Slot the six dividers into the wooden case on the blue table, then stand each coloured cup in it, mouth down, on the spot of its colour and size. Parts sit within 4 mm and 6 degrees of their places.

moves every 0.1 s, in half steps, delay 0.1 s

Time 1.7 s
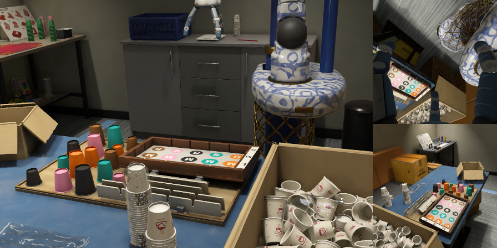C520 R519553638501600500599499486142t500418647i571541647m429541647e589480676

hold
B500498500
B501492500
B503484500
B505475500
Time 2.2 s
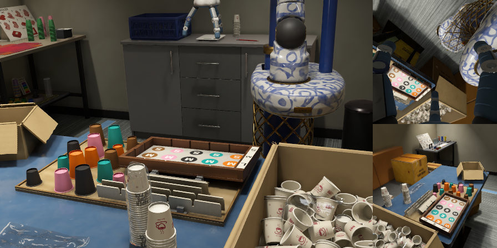C520 R517552638501600500599499486142t500418647i571541647m429541647e588480676

B507467500
B508460500
B509454500
B509449500
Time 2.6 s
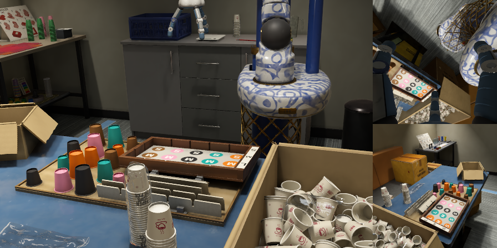C520 R502553637501600500599499486142t500418647i571541647m429541647e575480675

B510444500
B511441500
B512439501
B512439501
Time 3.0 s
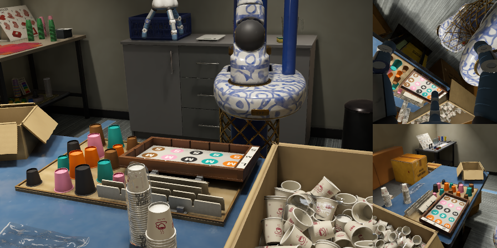C520 R478553636501600500599499486142t500418647i571541647m429541647e552480674

B511439500
B511440500
B511442500
B510446500
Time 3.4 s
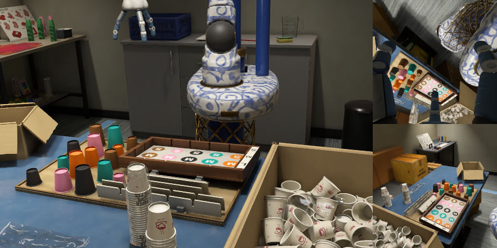C520 R452553635501600500599499486142t500418647i571541647m429541647e526480672

B509452500
B508457500
B507464500
B505471500
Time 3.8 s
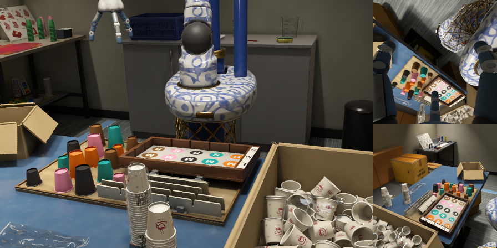C520 R432553634501600500599499486142t500418647i571541647m429541647e505480671

B504479500
B502488500
hold
hold
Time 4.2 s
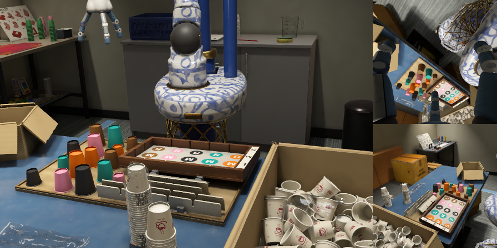C520 R424553633501600500599499486142t500418647i571541647m429541647e495480671

hold
hold
hold
hold
R503502489t500504500i497498500m503498500
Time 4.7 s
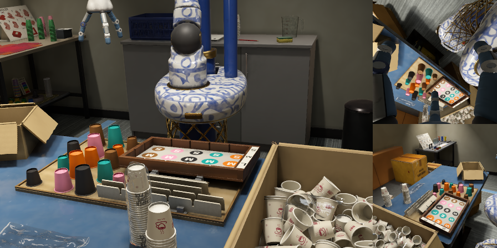C520 R425553633501600500599499486142t500418647i571541647m429541647e495480671

R509504475t500509500i492495500m508495500
R517508451500502500500t500512500i490494500m510494500
R522510430500504500500t500510500i491495500m509495500
R528514410500506500500t500508500i491495500m509495500
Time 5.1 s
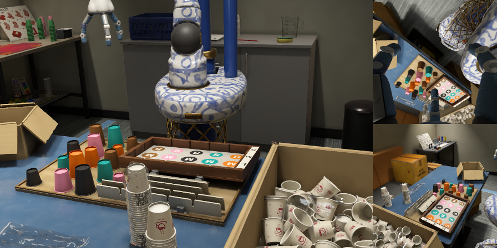C520 R427554626501600500599499485127t500428647i562536647m438536647e495479669

R534516399500508500500t500506500i491495500m509495500
R534516396500512500500t500505500i491495500m509495500
R534516394499514499500t500506500i491495500m509495500
R534516394497516500500t500507500i491495500m509495500
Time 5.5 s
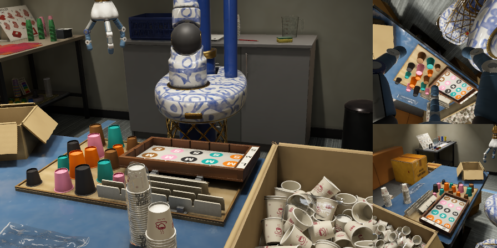C520 R434557606501600501598500478106t500436647i552530647m448530647e493475659

R534516394497516500500t500507500i490495500m510495500
R536516395497516500500t500508500i490494500m510495500
R534516394499516499500t500508500i490494500m510494500
R536516395499516499500t500508500i490494500m510494500
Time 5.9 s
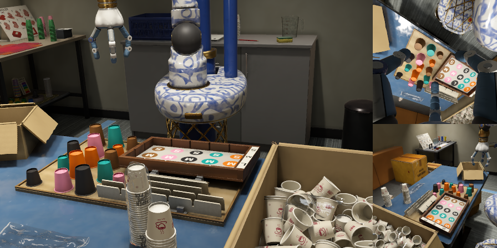C520 R441560584501600501594500467084t500445647i541524647m459524647e491472643

R536518392499516501500t500508500i489494500m510493500
R533516395499516501500t500510500i489494500m511493500
R533516395499516499500t500512500i489493500m511493500
R534516394499516499500t500512499i489493499m512494499
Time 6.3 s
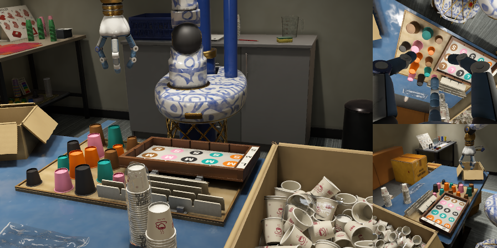C520 R448564562500600502590500456058t500456647i529517647m471516647e493472624

R536516392497516500500t500513499i495497499m506497499
R536516395497516500500t500513500i495497500m505497500
R534516396497516500500t500512500i496498500m503498500
R534518394500516500500t500501500i497498499m503498499
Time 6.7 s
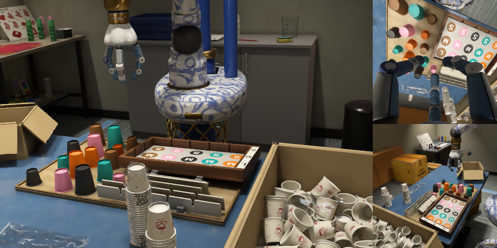C520 R457568538501600502583500445033t500474647i520512647m480512647e496478601

R534518394500516500500t500509496i485492493m515492493
R534516394497516500500t500504500i499500500m501500500
R534516394497516500500t500510497i491495496m509495496e517552421
R536516395497516500500t500514494i485491491m515491491
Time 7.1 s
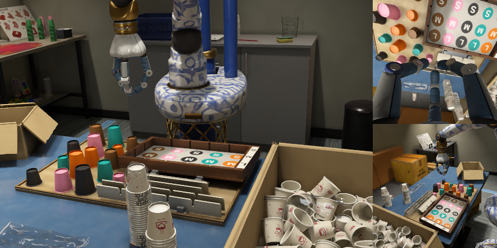C520 R463571518501600502577501437018t500480645i513508644m487508644e498485588

R534516396500516500500t500498501i504502502m496502502
R533516395500516500500i509505505m491505505
R532518393497516500500t500491505
R533522395497514500500
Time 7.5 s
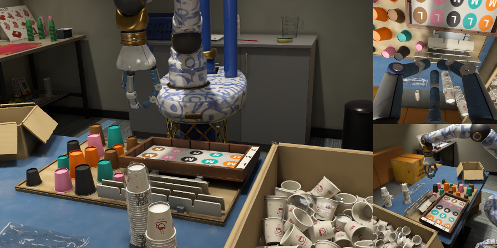C520 R471575497501600504569502428019t500480645i514508645m486508645e500499571

R531524402497512500500
R525528422497508500500i501501500m499501500
R517530443
R513530458499502499500
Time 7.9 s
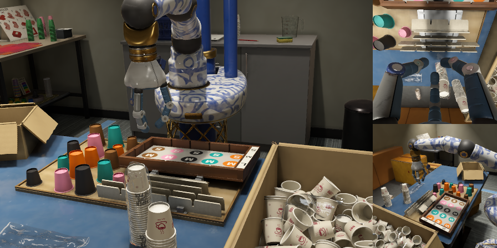C520 R477580478501600503564502423025t500479647i518510647m482510647e495520557

R508530473e450616473
R503528489e462584489
R501514499
R500508500
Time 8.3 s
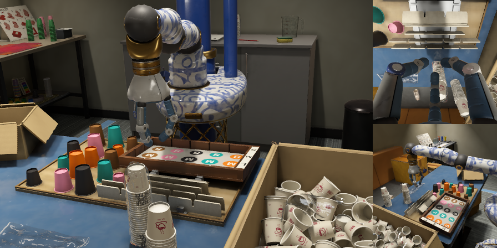C520 R478586474501600503563501423026t500479647i518510647m482511647e487541551

hold
hold
hold
hold
R500506497e508490503
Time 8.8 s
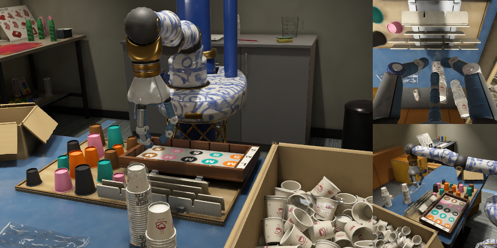C520 R478586474501600503564501423026t500479647i518510647m482511647e486543551

R500518494e523476504
R500536494e531464507
R500554497e532472502
R501572499
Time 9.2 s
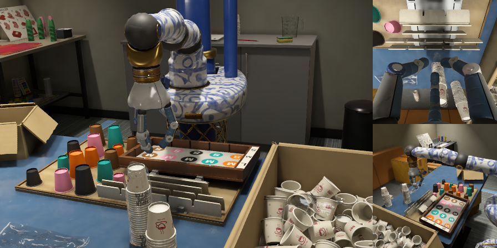C520 R478590473501600503563501423026t500479647i518510647m482511647e490539551

R499580499
R500576500
R500566500
R500546500
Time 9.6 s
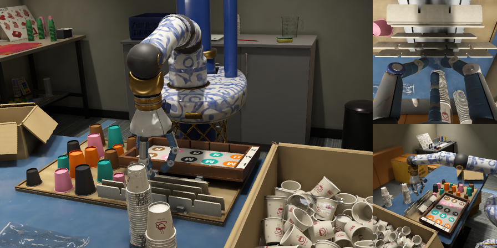C520 R478606473502600503564501423026t500479647i518510647m482511647e494539551

R500526500
R500510500
hold
R500500500
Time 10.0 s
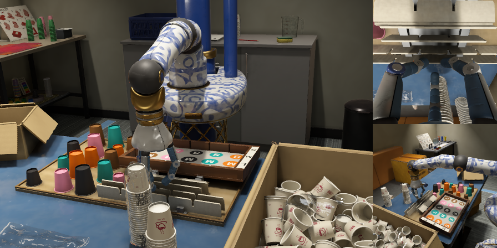C520 R478613473501600503564501423026t500479647i518510647m482511647e494541550

R500500500
Rt500503500i498499500m502499500
R499504499t500506498i493496497m507496497
R497510497t500502500i498499500m502499500
R497516497500502500500t500506498i493496497m507496497
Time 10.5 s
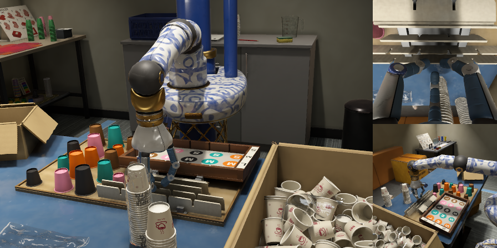C520 R478614473501600502564501423018t500482646i515509646m485509646e494541550

R496520496t500511495i487492493m513492493
R497524497t500499501i502501501m498501501
R497526500
R500518500
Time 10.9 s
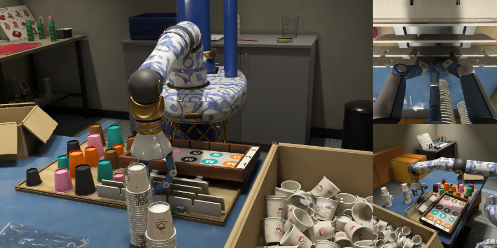C520 R477618472501600503563501422006t500487644i508504642m491505643e493546550

R501518501t500497501i509505505
Ri511506506
R500516500i513507508
Ri515509509
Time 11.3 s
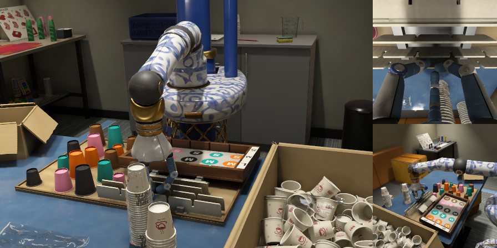C520 R478619472501600502563501422014t500482647i507504641m484509646e493546550

Ri517510510
Ri519511510
R500510500504500502500i520512511
R501504501506500500500i522513511
R501500501506500497500i523514510e470550500
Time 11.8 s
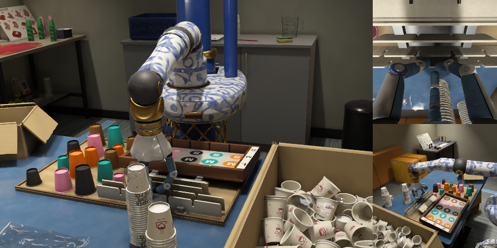C520 R477618472501600502563501422015t500482647i509505642m484509646e492548549

R504502502i522515509e469558502
R501500501503500500500i504504501e482540501
Ri490494496e496510501
Ri486492495
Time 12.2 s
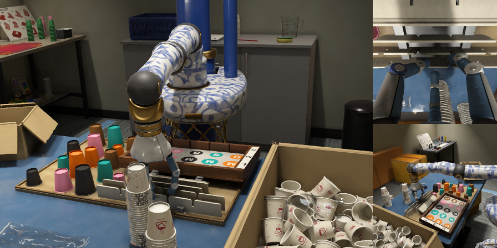C520 R478618472502600505563503422030t500482647i528517652m484509646e487557550

Ri490494496
hold
hold
hold
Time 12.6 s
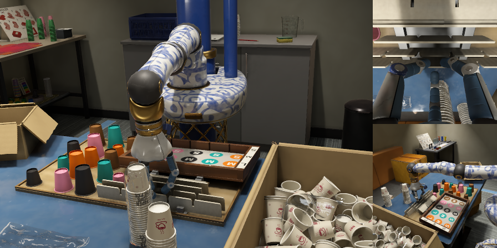C520 R478618472502600505563503422021t500482647i516510647m484509646e487557550

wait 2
R499506499499500501500e516470499
R497512500497500500500e531446498
R500512500496500501500
R497512500
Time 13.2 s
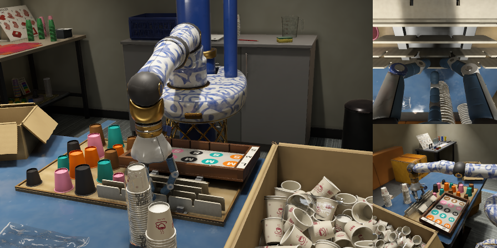C520 R478619472502600505563502422021t500482647i516510647m484509646e490551549

hold
hold
hold
Rt500503500i497498499m502499500
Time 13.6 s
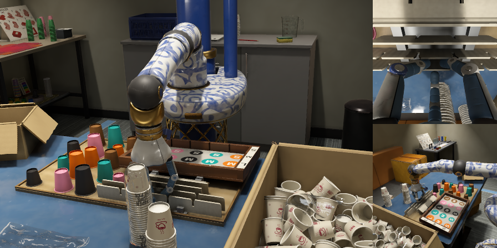C520 R477621472501600503563502422021t500482647i516510647m484509646e492549549

Rt500505500i495497499m504498500
Rt500505500
Rt500505500i496498500m504498500
Rt500505500i496498500m504497500
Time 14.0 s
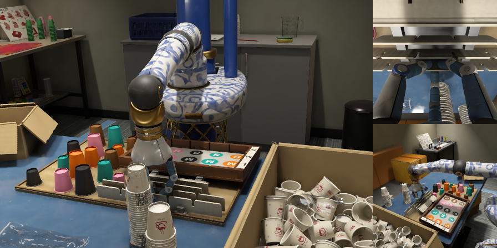C520 R477621472501600503563502422013t500486647i513507646m487508647e492549549

Rt500505500i496498500m504497500
Rt500505500i496497500m504497500
Rt500506500i496497500m500500499
Ri495497500m500500499
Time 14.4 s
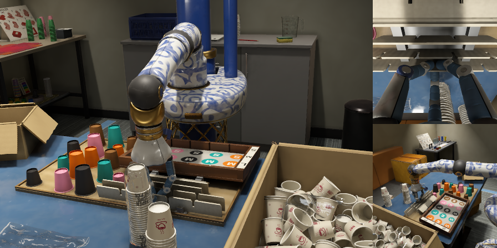C520 R477621472501600503563502422006t500490647i509505647m490506647e492549549

Rt500503498i498499499m503498498
Rt500505497i495498497m508495497
Rt500508494i491495493m512493494
Rt500509495i490495494m512493494
R500490500t500508496i493496496m510494495
R500474500i493497496
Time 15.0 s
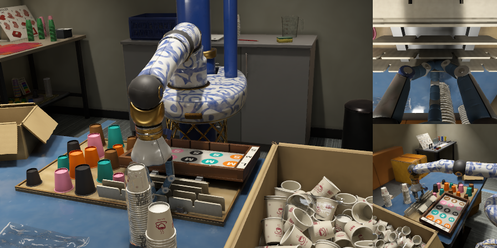C520 R477621472501600503563502422001t500492647i507503646m491506647e492549549

R503452506
R504436516497500500500
R513442537496500501500
R521456560494500503500i492496495m510493494
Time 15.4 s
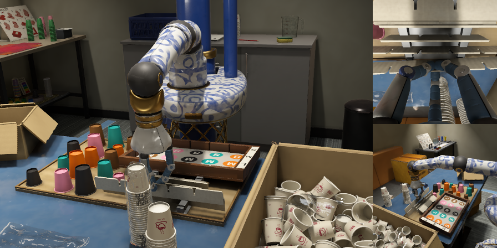C520 R478612473501600502563501422001t500493647i507503646m491506647e495539551

R526468577494500503500t500509495i490495494m512492493
R530478593494500503500
R532486604493500504500t500510495
R537490613493500504500
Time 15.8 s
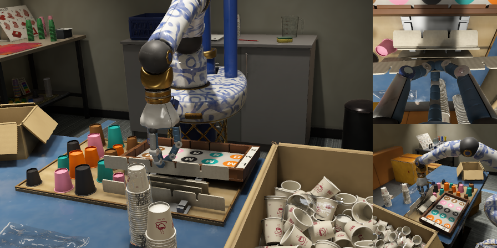C520 R483605488500600497563498422001t500493647i507503646m491506647e507512561

R537492613493500504500
R536494612493500504500e531426583
R535494610493502504500
R536498612493502504500
